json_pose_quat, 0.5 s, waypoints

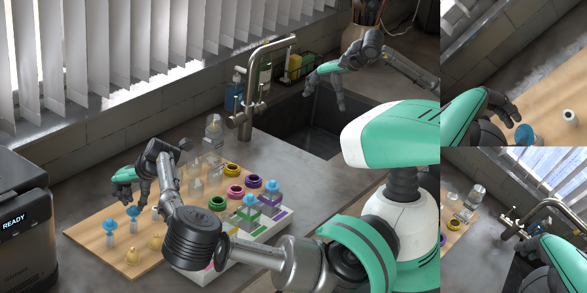R 463 -347 254, 0 0 -100, 100 0 0, 96, tips 15 -12 123, 21 106 124, 4 106 125, -13 107 122, -28 104 102. L 624 212 100, 0 1 -100, -100 0 0, 26, tips 15 -27 124, 24 -68 125, 6 -67 125, -10 -40 66, -21 -39 60. Base. Camera -423 1208 1131, 53 -67 -51, -76 -65 7
{"right": {"position": [0.463, -0.347, 0.254], "rotation": [0.002, 0.707, 0.707, 0.001], "gripper": 0.096, "thumb": [0.015, -0.012, 0.123], "index": [0.021, 0.106, 0.124], "middle": [0.004, 0.106, 0.125], "ring": [-0.013, 0.107, 0.122], "little": [-0.028, 0.104, 0.102]}, "left": {"position": [0.624, 0.212, 0.100], "rotation": [0.002, -0.709, 0.705, 0.004], "gripper": 0.026, "thumb": [0.015, -0.027, 0.124], "index": [0.024, -0.068, 0.125], "middle": [0.006, -0.067, 0.125], "ring": [-0.010, -0.040, 0.066], "little": [-0.021, -0.039, 0.060]}, "base": [0.000, 0.000, 0.000]}

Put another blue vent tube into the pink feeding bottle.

{"left": {"position": [0.624, 0.211, 0.089], "rotation": [0.003, -0.709, 0.705, 0.005], "gripper": 0.011, "thumb": [0.015, -0.035, 0.124], "index": [0.024, -0.060, 0.125], "middle": [0.006, -0.058, 0.125], "little": [-0.022, -0.040, 0.059]}}
